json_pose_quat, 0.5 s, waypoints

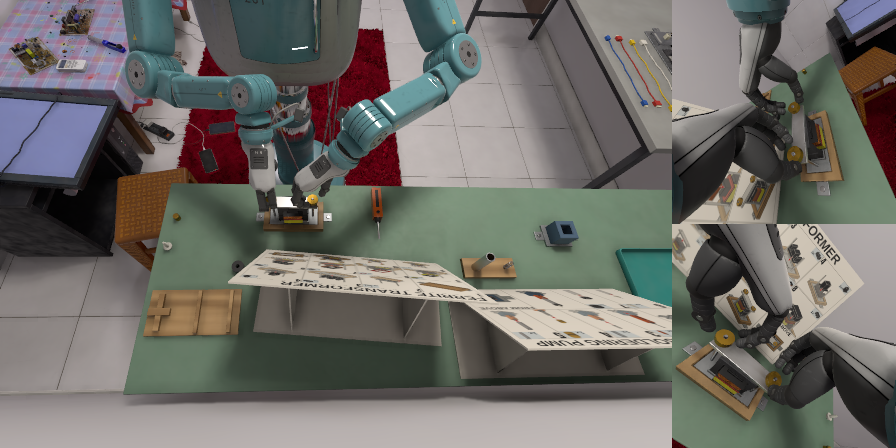R 496 -15 914, 0 -1 -100, 100 0 0, 27, tips 14 26 124, 24 67 125, 6 68 124. L 498 82 914, 0 1 -100, -45 89 1, 28, tips 16 -25 124, 24 -68 125, 6 -68 125. Base. Camera 868 86 1558, -42 6 -90, 3 100 6
{"right": {"position": [0.496, -0.015, 0.914], "rotation": [0.003, 0.707, 0.707, -0.003], "gripper": 0.027, "thumb": [0.014, 0.026, 0.124], "index": [0.024, 0.067, 0.125], "middle": [0.006, 0.068, 0.124]}, "left": {"position": [0.498, 0.082, 0.914], "rotation": [0.001, -0.233, 0.973, 0.004], "gripper": 0.028, "thumb": [0.016, -0.025, 0.124], "index": [0.024, -0.068, 0.125], "middle": [0.006, -0.068, 0.125]}, "base": [0.000, 0.000, 0.000]}

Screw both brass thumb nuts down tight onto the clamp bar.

{"right": {"position": [0.495, -0.015, 0.913], "rotation": [0.000, 0.236, 0.972, -0.005], "gripper": 0.030, "thumb": [0.015, 0.024, 0.124], "index": [0.024, 0.069, 0.126], "middle": [0.006, 0.069, 0.125]}, "left": {"position": [0.498, 0.080, 0.913], "rotation": [-0.002, -0.706, 0.708, 0.000], "gripper": 0.029, "thumb": [0.016, -0.024, 0.124], "middle": [0.006, -0.069, 0.125]}}
